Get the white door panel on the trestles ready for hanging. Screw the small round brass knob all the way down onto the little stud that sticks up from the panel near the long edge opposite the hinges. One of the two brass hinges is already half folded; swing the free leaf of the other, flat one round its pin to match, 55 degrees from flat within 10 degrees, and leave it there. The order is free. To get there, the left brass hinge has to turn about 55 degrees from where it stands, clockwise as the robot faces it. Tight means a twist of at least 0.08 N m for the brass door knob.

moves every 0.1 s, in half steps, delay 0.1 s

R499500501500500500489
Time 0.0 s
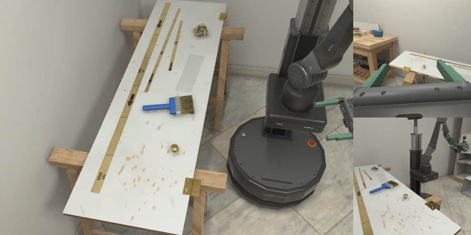C550 R605707418401507491490480597110e640636480

R484506499499502496500
R465516493497504492472
R442528487496504484500
R425538484494506480481
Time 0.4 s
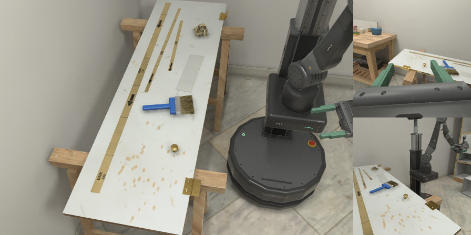C550 R595711416401515494491483598072e638636479

R414542484492508477500
R412546483493508476482
R412548483493508476500
R414552481492508477483
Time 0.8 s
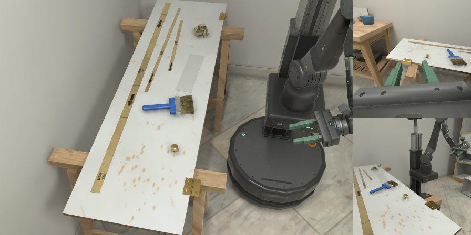C550 R578720412405530499495489599045e630637475

R415554483493508479500
R418556483494508477484
R418558483494510477500
R421560483493510479489
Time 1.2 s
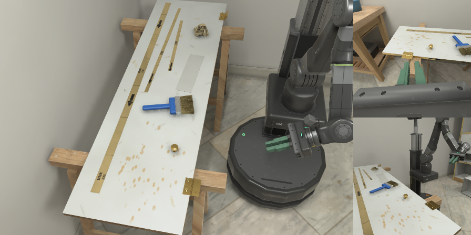C550 R560733408411545504501494600011e622640467

R421562483494508480500
R422562484494508480500
R425564484494510480500
R428566484494510480500
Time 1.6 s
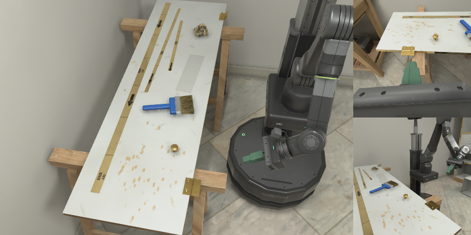C550 R540749404421560508509498600000e611646457

R428566484496510482500
R428566484496510482500
R434564484494510483500
R441558488496510484500
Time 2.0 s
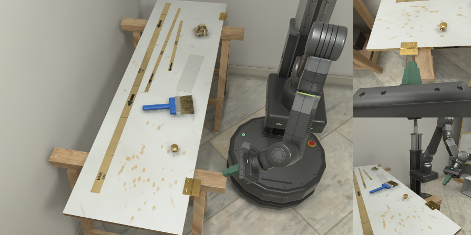C550 R526762401429570512516500599000e598655448

R455544491497506489500
R468530493497504492500
R482516496
R494506500
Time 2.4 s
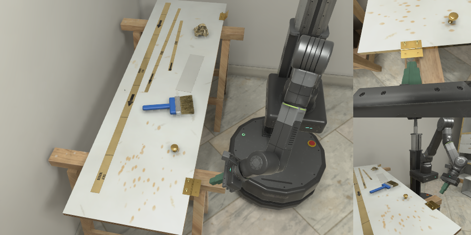C550 R518770399435575513520500598000e592660444

R501498501500500500500
hold
R501498501
R497514503
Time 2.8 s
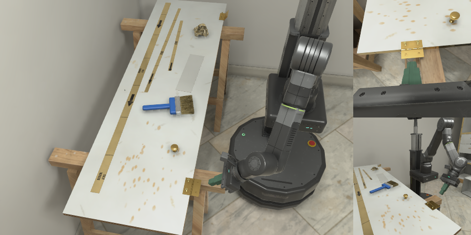C550 R518770399435575513520500598000e592661443

R491536506
R487554504
R486562506
R483554506500498500500
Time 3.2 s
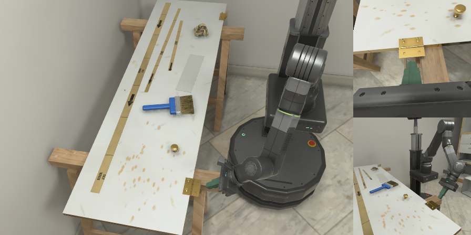C550 R515781400435575514520500598000e587667439

R480538506
R480520506
R480508506
R484496504
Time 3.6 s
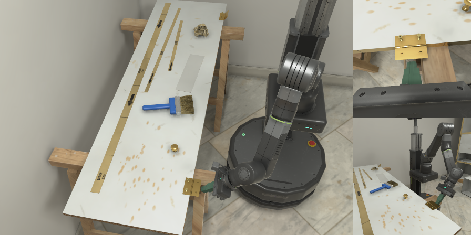C550 R511787401435575513519500598000e582671438

R492484503
R494476503
R492476503
R489480503
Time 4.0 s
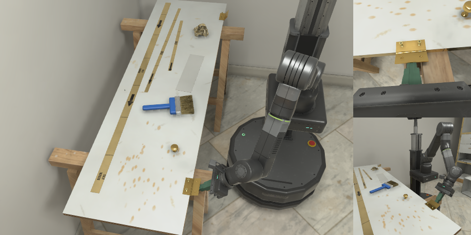C550 R508782401435575513519500598000e582669439

R489482503
R492486503
hold
hold
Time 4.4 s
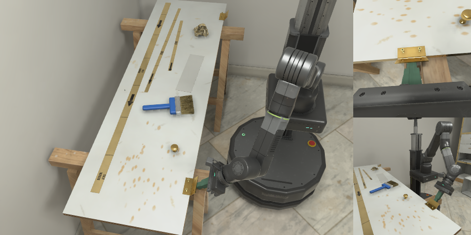C550 R506781402435575513519500598000e582668441

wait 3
R503496503
hold
hold
R504496501
R516484499497502500500
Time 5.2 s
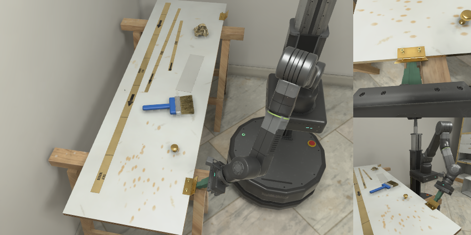C550 R507780402435575513519500598000e582668441

R528466497494504497500
R524442502490506493500
R511428509483510489511
R497442520479516484500
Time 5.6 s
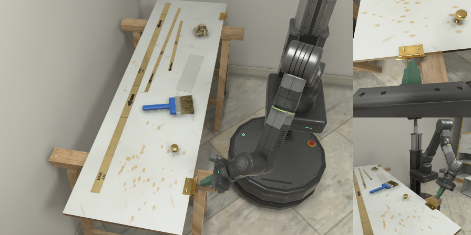C550 R511769402439579510524507597000e588659447

R487468530477520483522
R479484535476522482500
R476488541477522480517
R474490542477522480500
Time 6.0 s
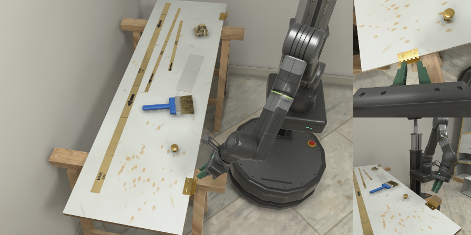C550 R507764408451587504539518590031e586654456

R476492544477522480506
R474494545482522479500
R474496545485524479506
R474500545486524477500
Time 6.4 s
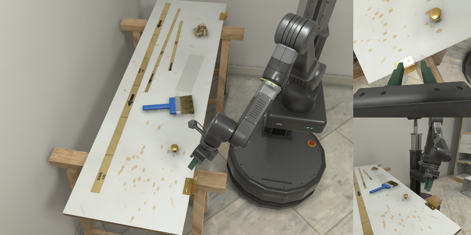C550 R501763418465594497557524579043e581652463

R476500547485524476505
R476500547485524476500
R474498548486524477506
R474498545485524479500
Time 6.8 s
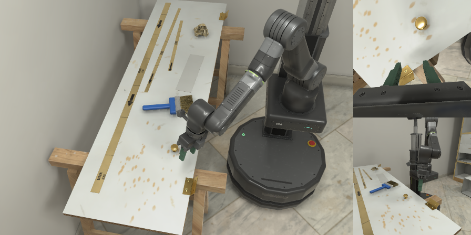C550 R496764428481598491574520564054e573653469

R473500544485526479504
R476506544487524476500
R477514542487524476500
R479524538489522477500
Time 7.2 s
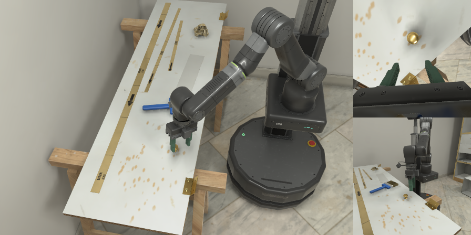C550 R490765437496598482588512546058e564657475

R481528535493520479500
R487524527494516483500
R491516517497510489500
R497508508
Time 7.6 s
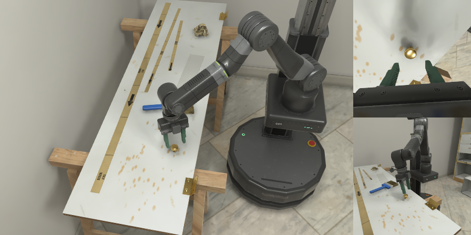C550 R486771444507597476594501533058e556662477

hold
R501498501500500500500
hold
R501500501
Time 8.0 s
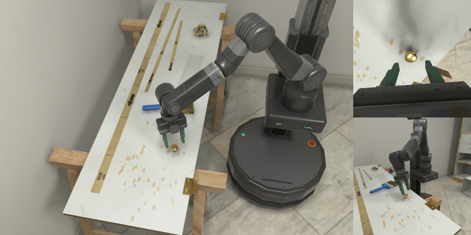C550 R485771445509597476595500532058e556663477

R500512500
R499526499500500500495
R499532499
R501532501500500500492
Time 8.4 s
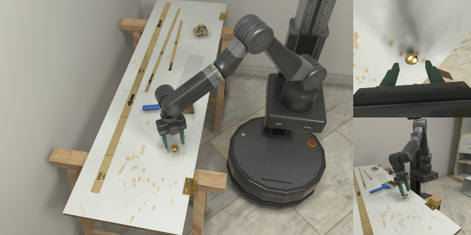C550 R485776444509597476595500532058e553665476

R503526500
R501520501
R501512501
hold
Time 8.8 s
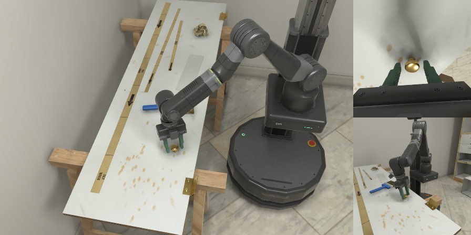C550 R485781444509597476595499532050e552668475

hold
R501496501499500501460
R501498501499500501460
R501498501500500500469
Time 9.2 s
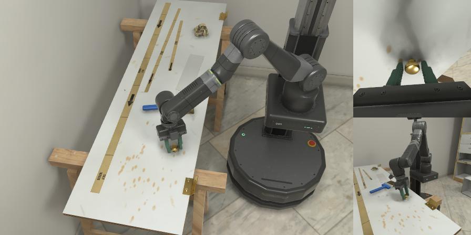C550 R485781444508597475595500532031e552667476

hold
hold
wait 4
R501472501500502500500
R499446504500504500500
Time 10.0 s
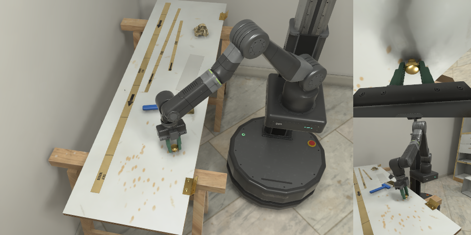C550 R485781444509597476595499532031e552666476

R494424514500512500500
R484418527500520500500
R467438549500528500500
R452468571500534500500
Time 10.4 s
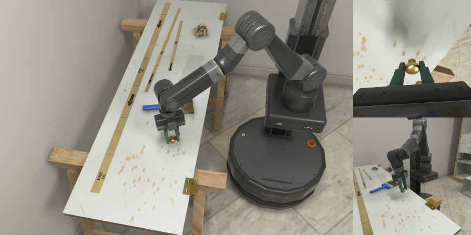C550 R482765449506597475598500521031e556660482

R442484583500536500500
R440490587500536500500
R442494589500534500500
R442496589501534501500
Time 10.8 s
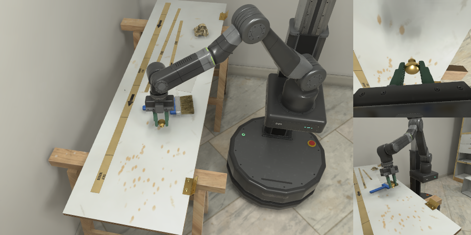C550 R469762467499597474600499494031e551662491

R440496587501536501500
R440496587500536503500
R440500587499534501500
R440500587500532500500
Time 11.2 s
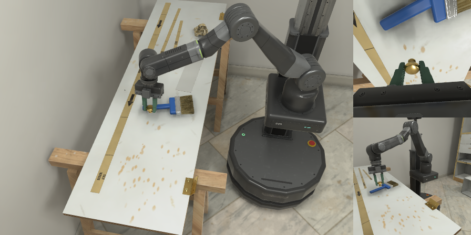C550 R455762487492597475594500467031e545667499

R440502587500532500500
R442504589501534501500
R442506589501534501500
R442506586501532501500
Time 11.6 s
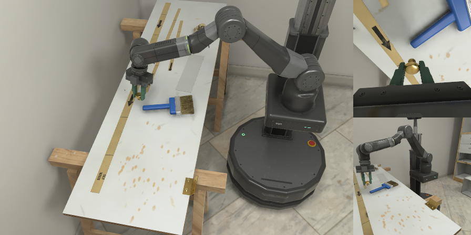C550 R442763507486597478583500444031e537677508

R442506586500532500500
R445508583500530500500
R452516573501524501500
R462522561500518503500
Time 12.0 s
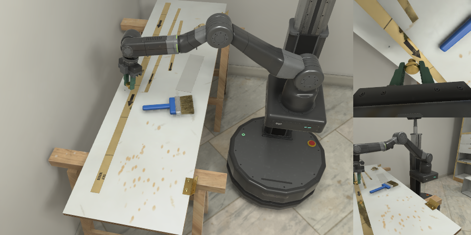C550 R429765526482597482568499426031e528691516

R472520545499512501500
R481514530500506500500
R491508514
R499502504501502501500
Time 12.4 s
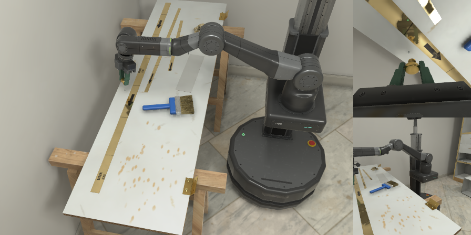C550 R423769535480597484562499421031e524701520

hold
hold
hold
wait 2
R501498496
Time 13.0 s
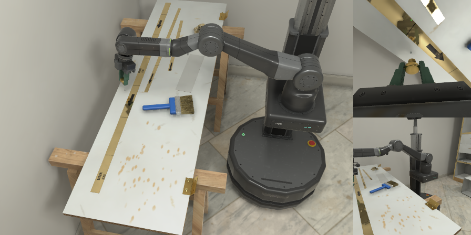C550 R423769535480597484561500421031e524700520

hold
hold
hold
R499516501
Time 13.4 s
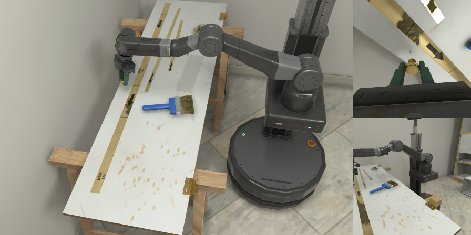C550 R423770535479597484561500421031e524701520

R494534500
R496538499
R500526500
R503512500
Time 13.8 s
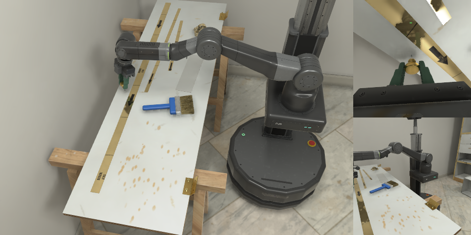C550 R422777535480597484561500421031e523705520

R503504500
hold
hold
hold
R503502500
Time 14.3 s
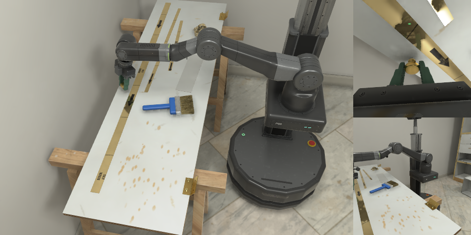C550 R422777535480597484561500421031e523705520

R504504499
R504506499
R501506499
R501508499
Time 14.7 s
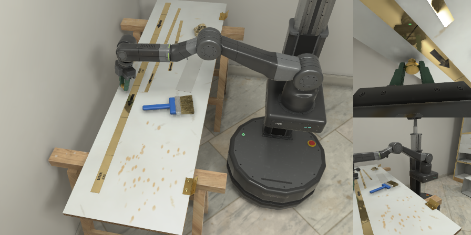C550 R422780535480597484561500421031e523706520

R501506499
R501504499
R501508499
R501498499
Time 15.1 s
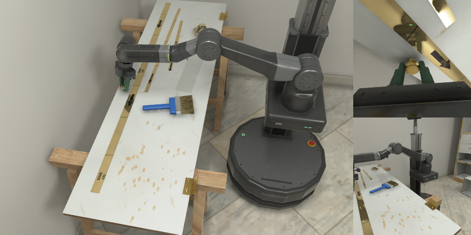C550 R422780535479597484561500421031e522706520

hold
hold
hold
R503496500
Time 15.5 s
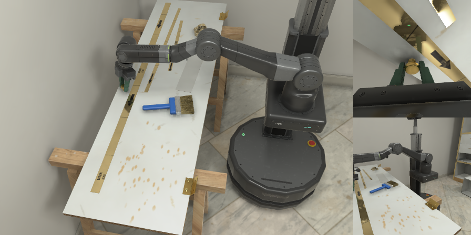C550 R422780535480597484561500421031e522706520

hold
R503498500
R503500500
R503504500
R503506500
R503504500
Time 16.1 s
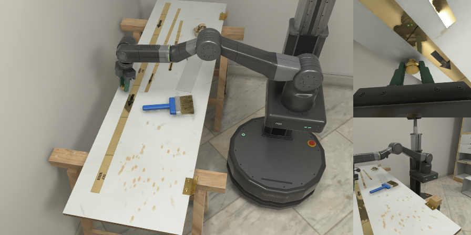C550 R422781535479597484561500421031e522706520

R501504499
R504504499
hold
hold
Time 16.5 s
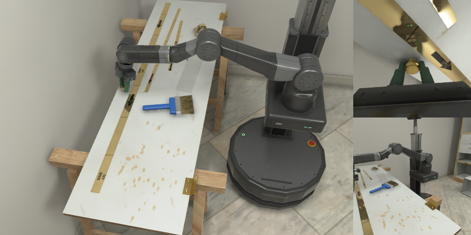C550 R422781535479597484561500421031e522706520

R503506500
hold
R503508500
hold
R501506499
hold
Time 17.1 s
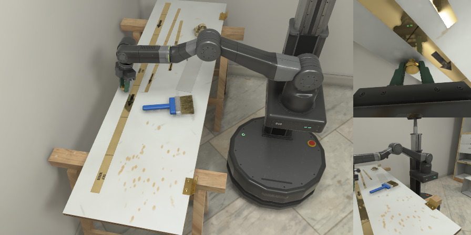C550 R422781535479597484561500421031e522707520

R503506500
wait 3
R506506500
R504506499
R504506496
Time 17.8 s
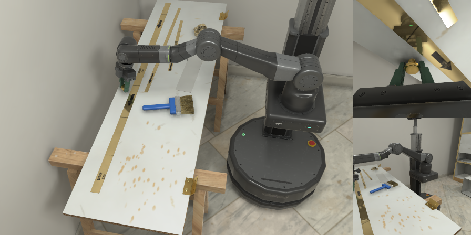C550 R422781535479597484561500421031e522706520

R503506497
hold
R500506497
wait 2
R500504500
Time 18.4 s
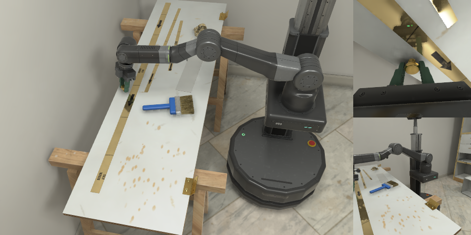C550 R422781535479597484561500421031e522707520

R499506501
hold
R500506500
R501506501
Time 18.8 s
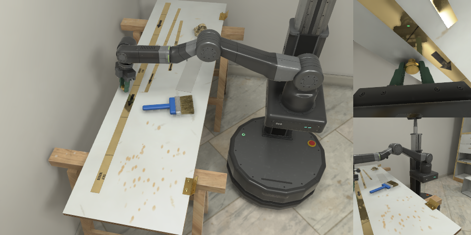C550 R422781535480597484561500421031e522707520

R503506503
R506506503
hold
R506506500500498500500
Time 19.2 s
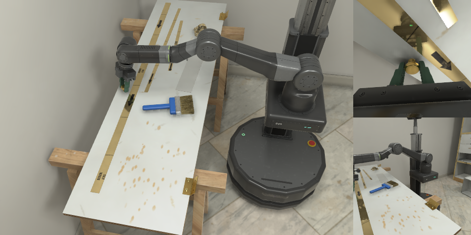C550 R422781535479596484561500421031e522706520

hold
hold
R507506499
hold
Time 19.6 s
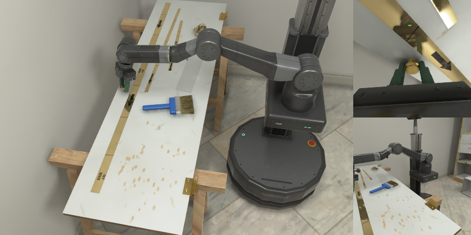C550 R422781535479596484562500422031e522706520

R510506499
R510506496
R503498500500500500500
hold
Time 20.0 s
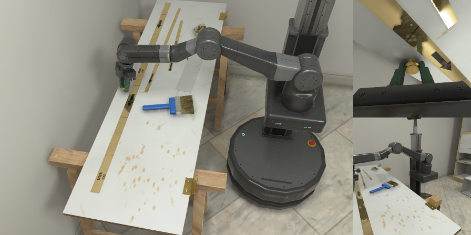C550 R422781535479596483562500422031e523706520

hold
hold
hold
R504498499500516500500
R504498499500532500500
